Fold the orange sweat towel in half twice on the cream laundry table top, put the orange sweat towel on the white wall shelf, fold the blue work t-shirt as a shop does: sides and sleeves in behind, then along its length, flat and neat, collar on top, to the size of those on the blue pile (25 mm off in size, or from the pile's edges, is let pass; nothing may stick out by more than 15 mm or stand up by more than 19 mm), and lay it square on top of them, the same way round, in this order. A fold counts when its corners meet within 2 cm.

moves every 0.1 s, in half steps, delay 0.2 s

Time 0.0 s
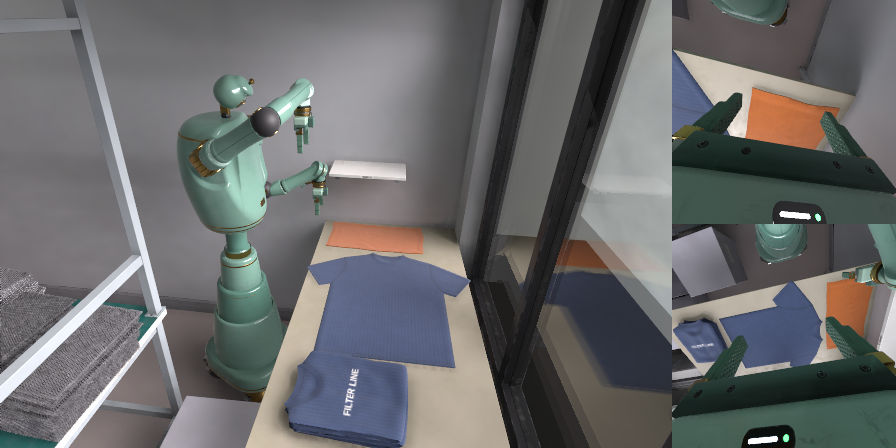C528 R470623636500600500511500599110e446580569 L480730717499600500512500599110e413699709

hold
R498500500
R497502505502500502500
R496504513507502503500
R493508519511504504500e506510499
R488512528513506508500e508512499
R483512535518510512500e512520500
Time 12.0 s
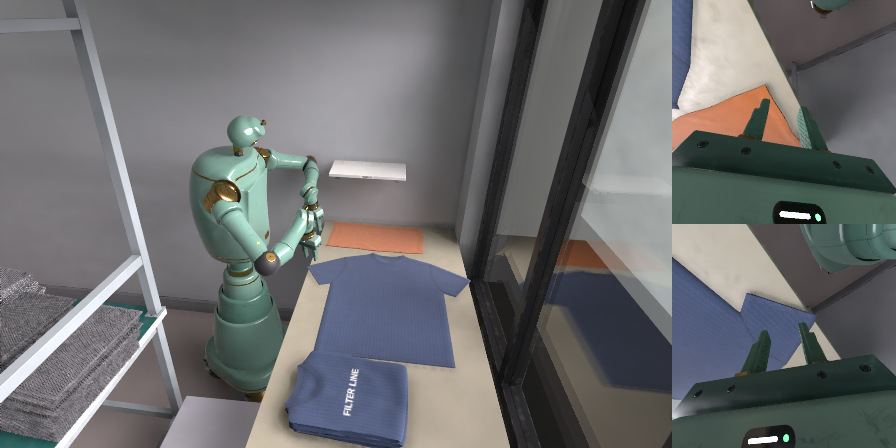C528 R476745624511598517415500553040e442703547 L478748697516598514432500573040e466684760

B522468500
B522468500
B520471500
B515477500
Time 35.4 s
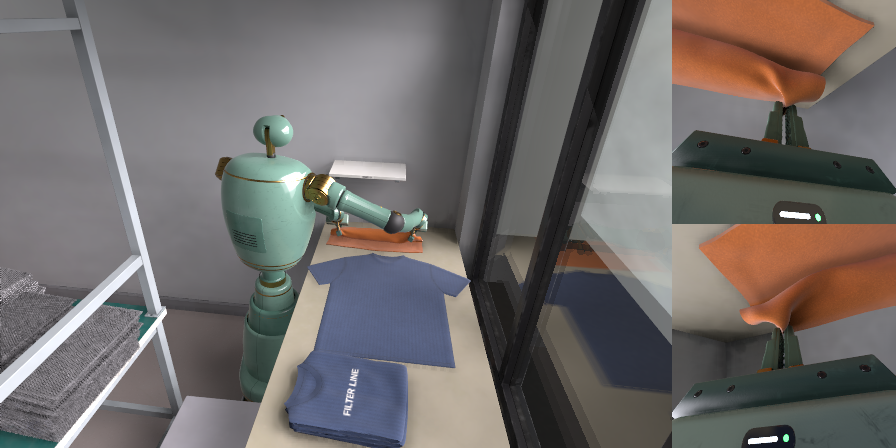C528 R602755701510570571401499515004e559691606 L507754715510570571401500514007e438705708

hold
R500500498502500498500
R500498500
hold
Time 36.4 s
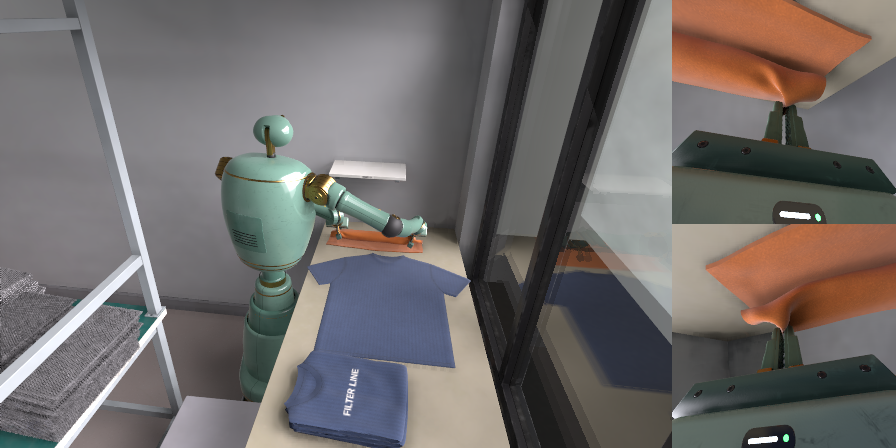C528 R602758700511567574401500515004e558693605 L507755715511568572401500514007e437706707

R502504512500502500500 L499510510e496506499
R502504514 L499508510
R502504514 L499510510
R502504512 L499510510e493508497
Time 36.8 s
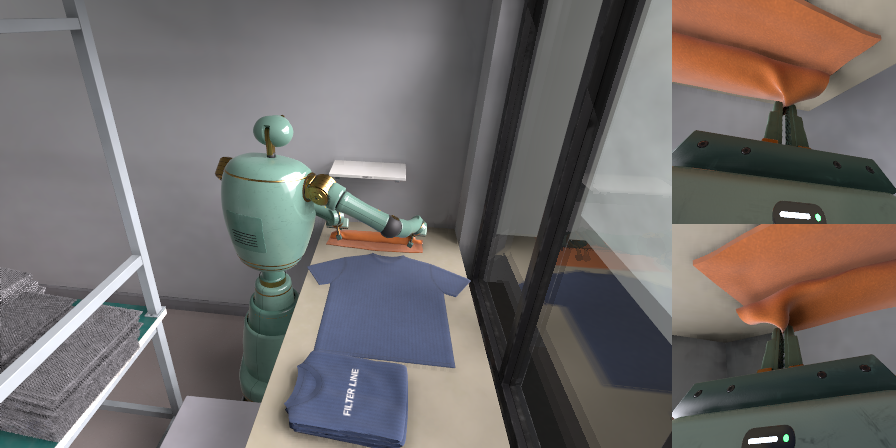C528 R603759703511567574401500516004e557695608 L508758717510568572401500514007e437706707

hold
L496502503
hold
L498500500
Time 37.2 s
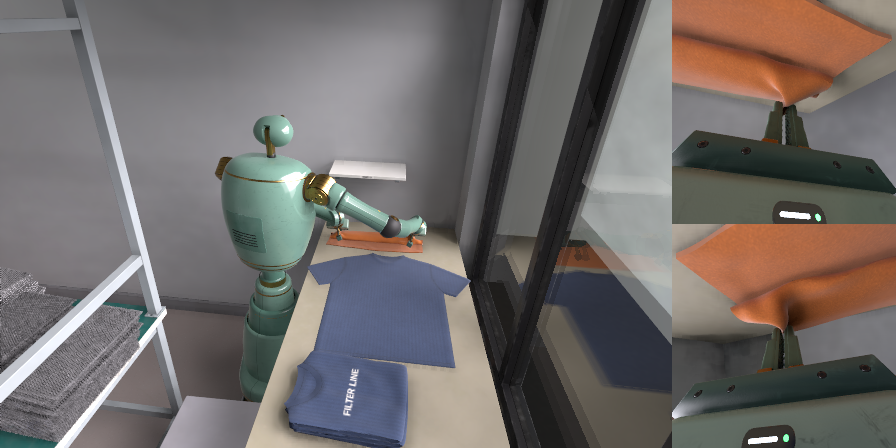C528 R603760705512567574401500516004e557696610 L508759718510568572401500514007e436707707

R502496500 L498498500
R502486500498500500500 L498486500
R500474500 L498474500
R500458502498500500500 L498460502498500500500
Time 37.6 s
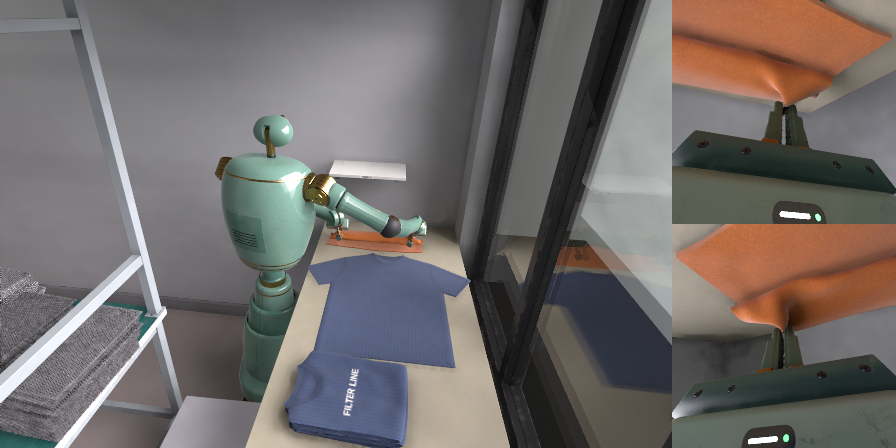C528 R603759705511567573401500516004e558696610 L508758719510568572401500514007e436707707

R499446506498500500500 L499450506
R499442510496498501500 L500444512498500500500e500488516
R502442514496498501500 L500446516e501486518
R503450520496498501500 L501454520498498502500e500488516
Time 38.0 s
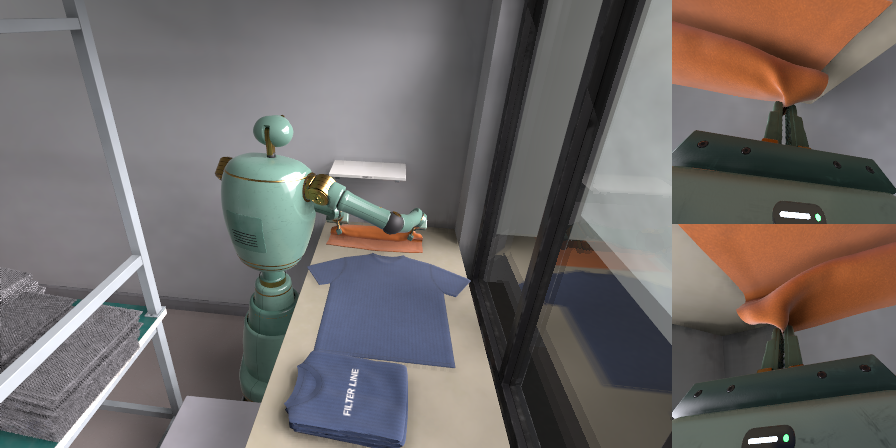C528 R603749706511569572401500515004e560690608 L508748720511569571401500515007e435706710

R501464522 L501466522498498502500e500488514
R502478528498500500500 L502480526498500500500
R505490532498500500500 L501492532
R504500542 L502502544
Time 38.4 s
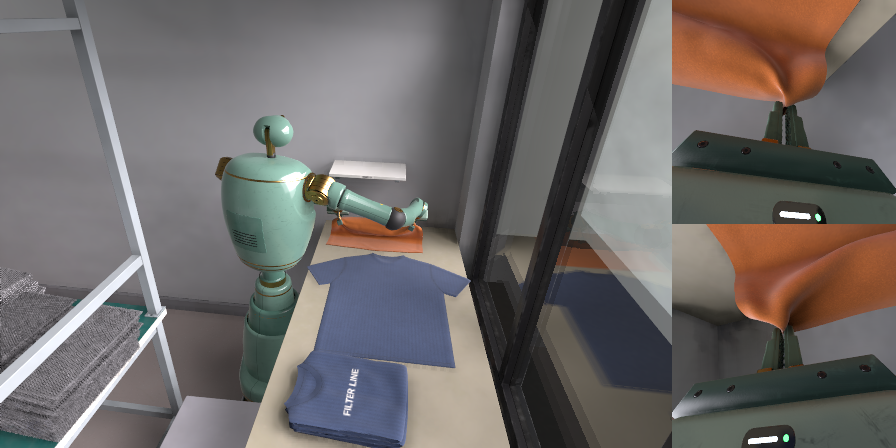C528 R604742711510570570401499514004e561688612 L508741725510571570401500514007e435703714

R506506552 L504508552
R506510556 L504512556
R506514554 L504514556
R505518550498502498500 L504518552498500500500
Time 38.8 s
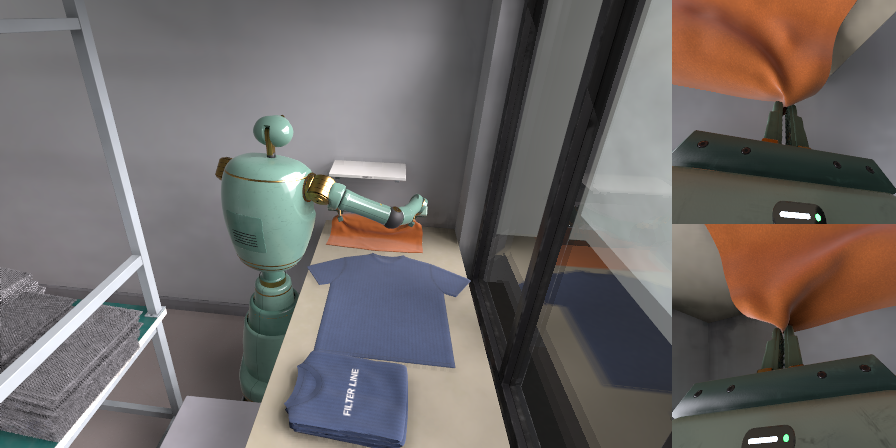C528 R605743722509571570401499514004e560692623 L509742735510571570401500514007e434700718

R506522542496502499500 L502524544494500501500
R505526534494500501500 L501528536494500501500e501488510
R504528528494500501500 L500530528496500501500
R503524520 L501526520496500501500
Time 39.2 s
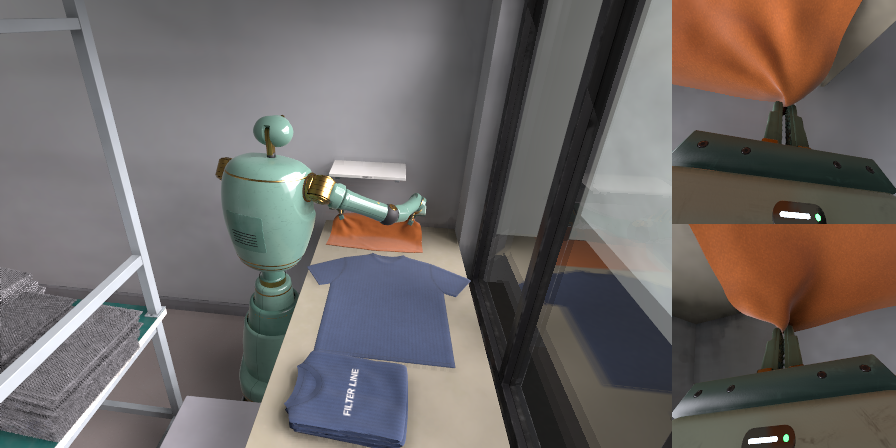C528 R606748731509573568401499514004e557695637 L510747745509573568401500514007e434697721

R502518512498502498500 L500518514
R501508506 L499510506
hold
hold
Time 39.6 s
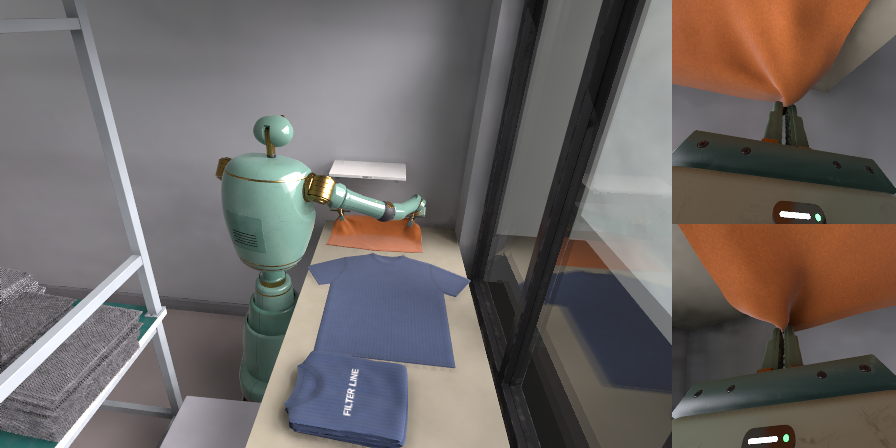C528 R606752734509574566401500514004e555696644 L511751748509574566401500514007e435697720

hold
R499494494 L497496496
R499490490 L497492494
R498486484 L496488488
R499484478502500500500 L498484484502500500500
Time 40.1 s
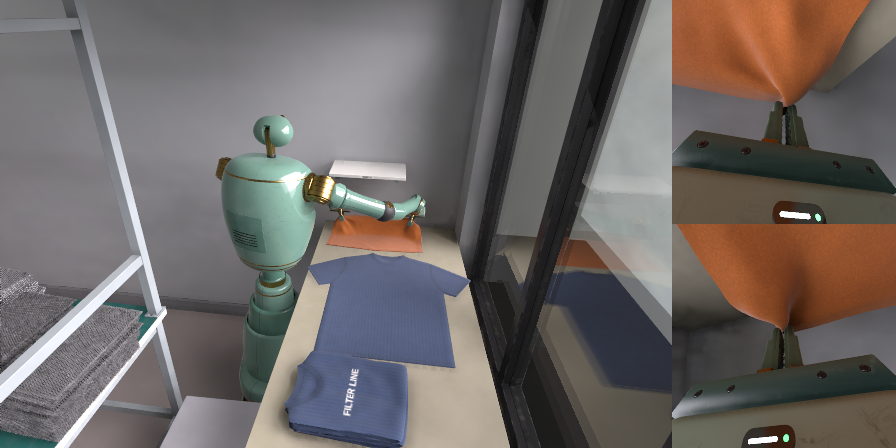C528 R606752734509574566401500514004e556695642 L511751748509574566401500514007e434697721

R496480474504500499500 L497482480504500499500
R496480470504500499500 L495482477504500499500
R498482470504500499500 L494484475504500501500
R498486474504500499500 L497488476504500501500
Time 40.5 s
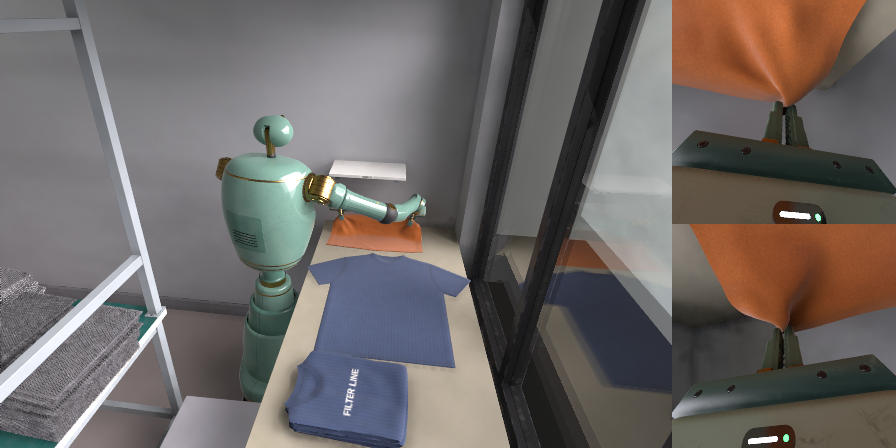C528 R605748729510573568401500515004e558695634 L510748744510573567401501514007e434698721

R499488480504500499500 L497492480504500499500
R498492486 L496494486504500499500
R497496492502500500500 L497496492
R499496496
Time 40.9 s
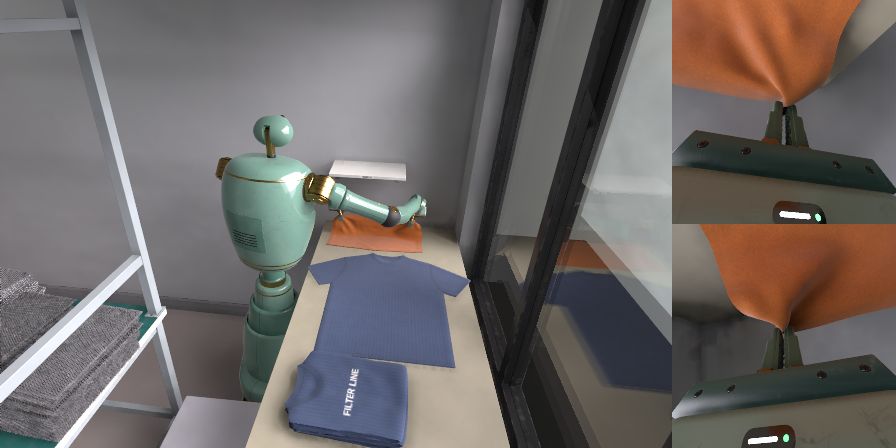C528 R605746725510571569401500515004e559694627 L510745740511571569401501515007e434700720

hold
hold
hold
B498499500
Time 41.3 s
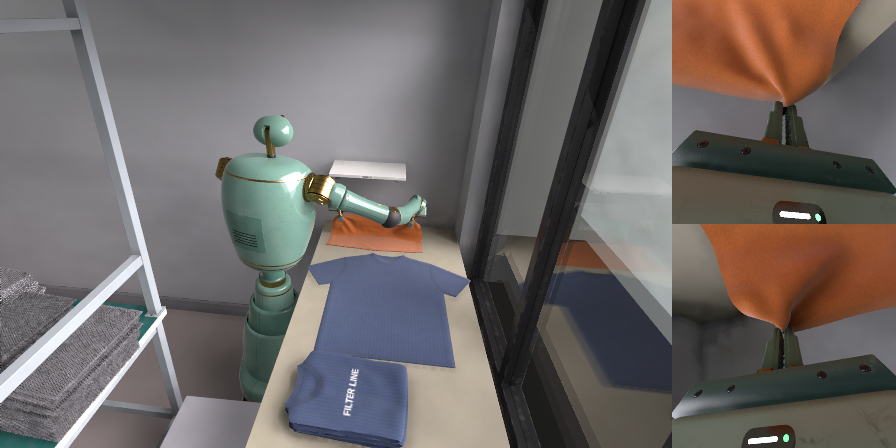C528 R605746724510571570401500514004e559694627 L510745739510571570401500515007e434700719

B491496500
B480492500
B472488500
B469487500
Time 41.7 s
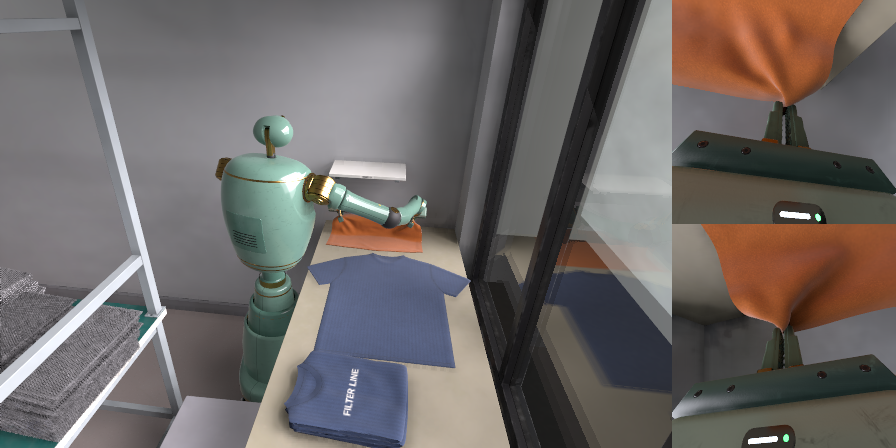C528 R605746720510571570401500514004e559694622 L509745735510571570401500515007e434700715

B472488500
R500500502500500500500 B482492500
hold
L499502506
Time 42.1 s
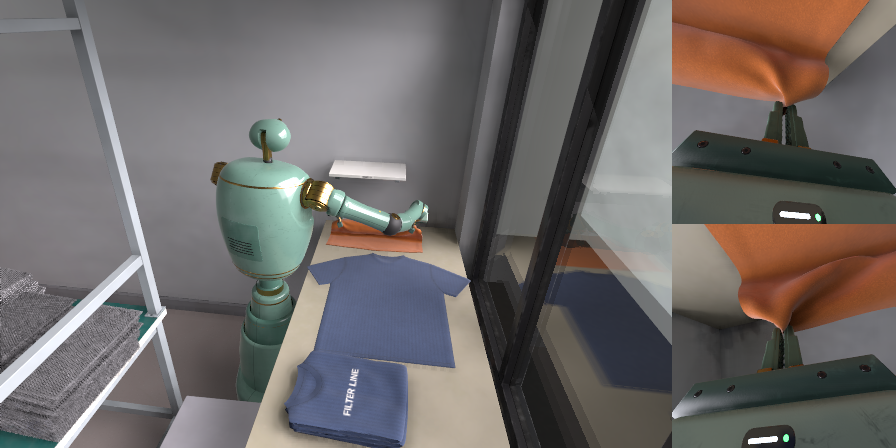C528 R604745707510571570401500514004e558694610 L509745722511570570401500515007e433700703

hold
hold
hold
hold
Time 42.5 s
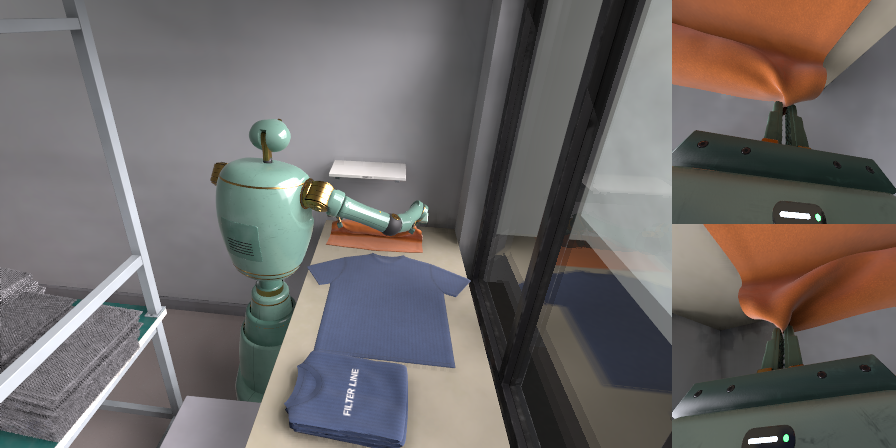C528 R604746707510571570401500514004e558694610 L509745722510571570401500515007e433700702

hold
R500498500
R500498498
R499500494 L497500496
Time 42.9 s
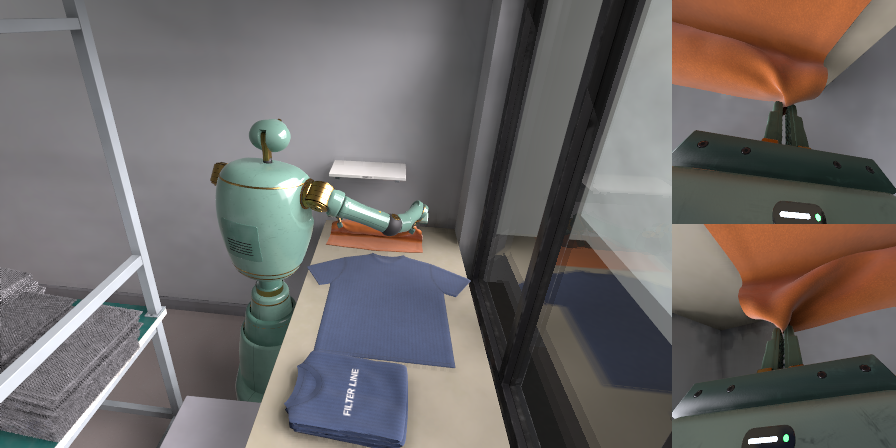C528 R604746707510571570401500514004e558694610 L509745722510571570401500515007e433700702

R497504490502500500500 L497504492502500500500
R496508486 L496508486
R495510480504500499500 L493512481502500500500
R495514477504500499500 L493516479504500499500
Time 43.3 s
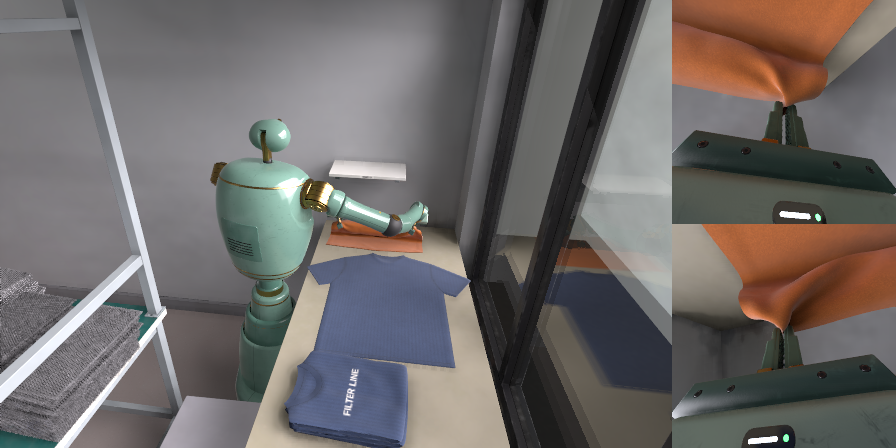C528 R603747705510570571401500514004e558695608 L508746720511570571401501515007e433701702

R494518475504500499500 L493518477504498501500
R496520474504500499500 L495520477504498501500
R499522476 L497522476
R497522478502500500500 L497524478502500500500
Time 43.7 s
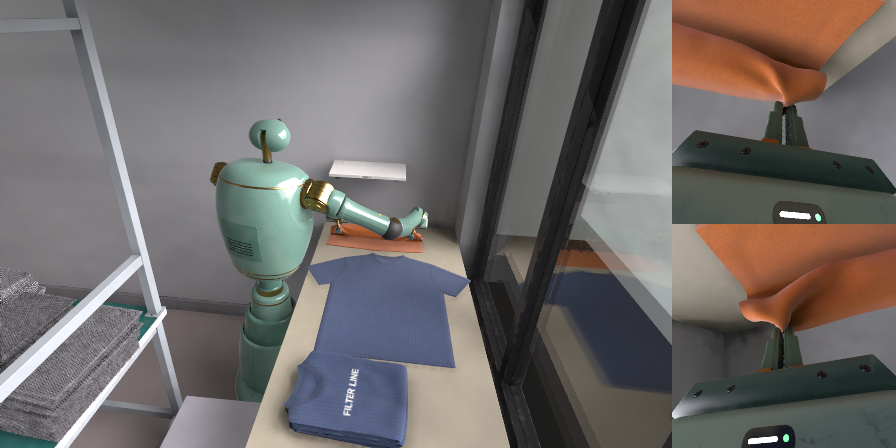C528 R602751701510568572401500514004e557696602 L507750716510568572401500514007e433704698

R497520480502500498500 L495520482502500500500
R498516486 L496516486
R501510490502500500500 L497512490
R499506494 L499508496
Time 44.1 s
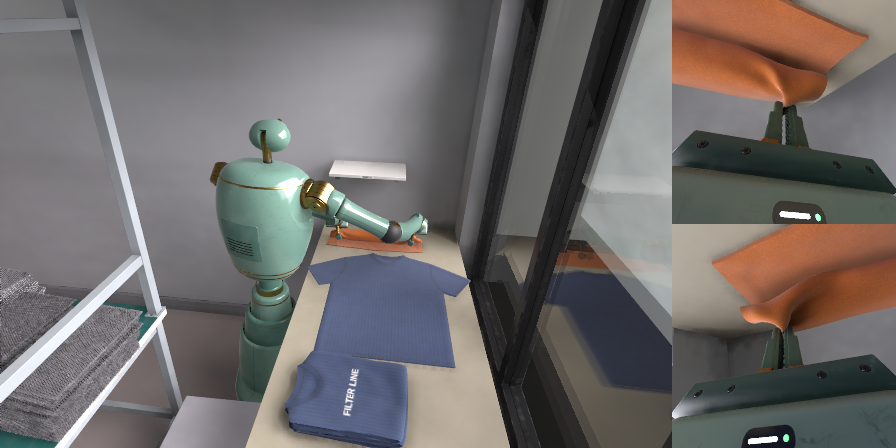C528 R602755697510567573401500514004e556697600 L507754712510567573401500514007e433706695

R500502498
hold
hold
hold
R501490506502500500500 L499490504504500499500
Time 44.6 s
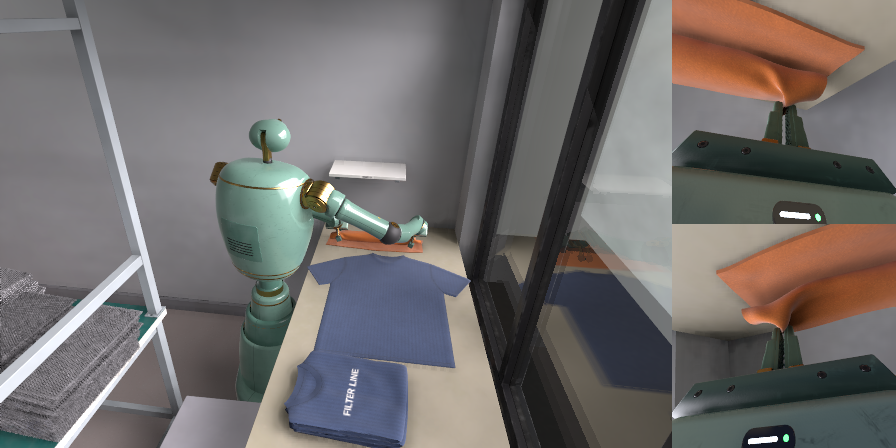C528 R602756696510567574401500514004e556698599 L507756711510567573401500514007e433706695

R502482512506500499500 L499482508508500499500
R501472520510500499500 L498472514510500499500e501490510
R500464526514500498500 L499464520512500498500e506486513
R503454532518500497500 L501456524516498500500
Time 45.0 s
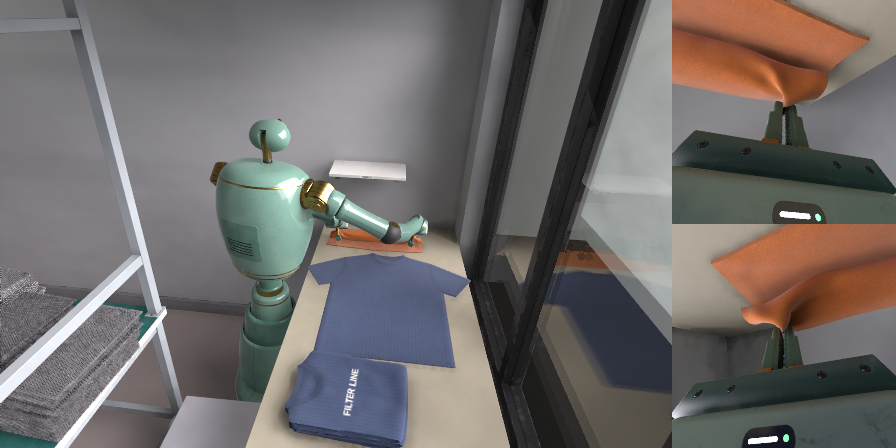C528 R602753699510564576401500514004e556698600 L507752713511564576401501514007e433705696

R503450534520500497500 L502450526520498499500
R503446534520500497500 L502446526520500497500
R503444532520500497500 L500444528520500497500
R502442530520500497500 L502444528520498497500
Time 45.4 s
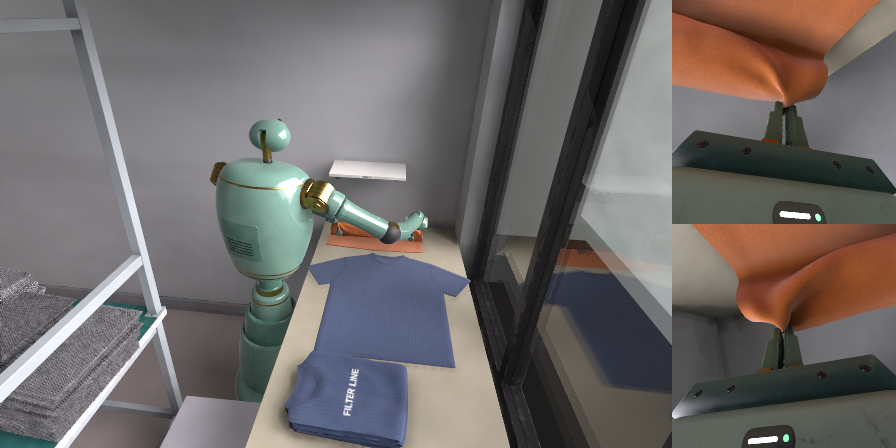C528 R603743706511553584401500513004e556699602 L508742719512553584401500514007e433703698

R502442528520500495500 L502444526520498497500e504482512
R502440526522500497500 L501442524522500499500e502480516
R502438526522500497500 L502440526522500499500
R502440526522500497500 L500440526520500497500
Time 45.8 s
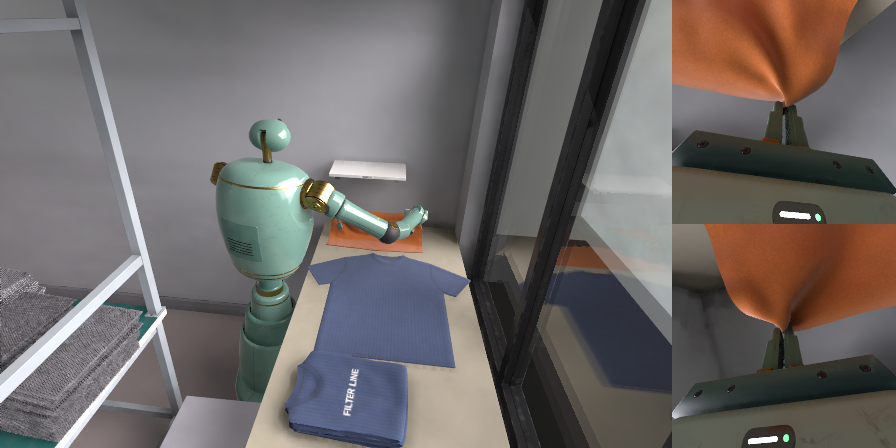C528 R603730712512540591401500513004e555700604 L508730725512540591401500513007e434699701

R501438524522500497500 L499438524522500497500
R503438522522500497500 L501440524522500497500
R503440520520500497500 L501440522520500499500
R503446518518500497500e500500514 L501446518518500499500
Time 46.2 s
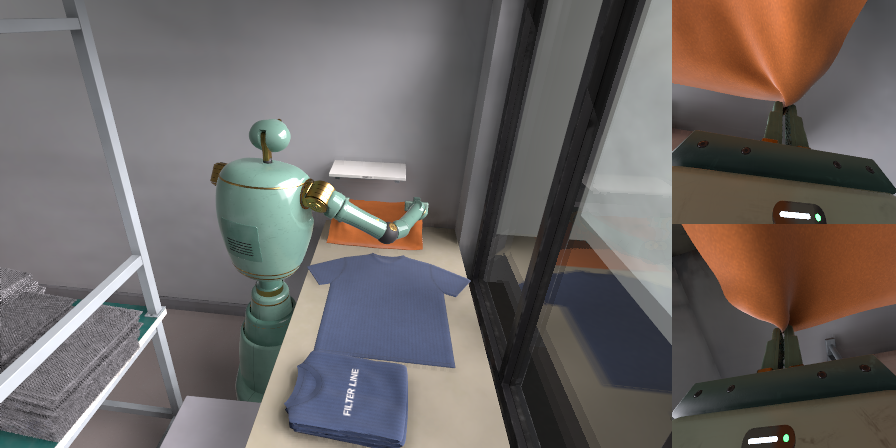C528 R604717718512525596401500513004e554702607 L509717730513525596401500514007e434696704

R500452516514500498500e500498512 L500452516516498498500
R500462512510500499500e499500510 L500464512510498499500
R499476506508500499500e499502508 L499474508508500499500
R500486502 L498486502e496502501
